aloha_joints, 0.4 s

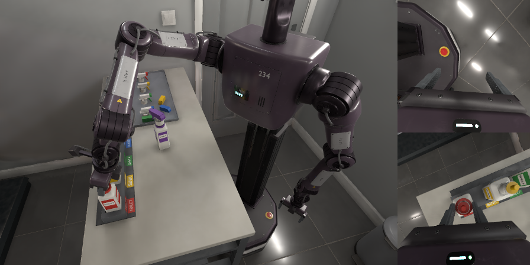R joints 111 19 -128 74 -70 9 15, 622 -212 1008, 20 -25 -95, -78 -62 0, 40. L joints -22 21 -58 34 8 -6 59, -58 281 445, -1 0 -100, 0 100 0, 110. Torso joints 780. Base. Camera 710 281 1625, -54 -48 -69, -67 75 0
[-0.386, 0.360, -1.009, 0.599, 0.136, -0.098, 1.029, 1.00, 1.934, 0.324, -2.234, 1.294, -1.222, 0.156, 0.258, 0.37, 0.780, 0.000, 0.000, 0.000]

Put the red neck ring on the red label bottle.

[-0.386, 0.360, -1.009, 0.599, 0.136, -0.098, 1.029, 1.00, 1.921, 0.324, -2.236, 1.293, -1.213, 0.147, 0.260, 0.49, 0.780, 0.000, 0.000, 0.000]
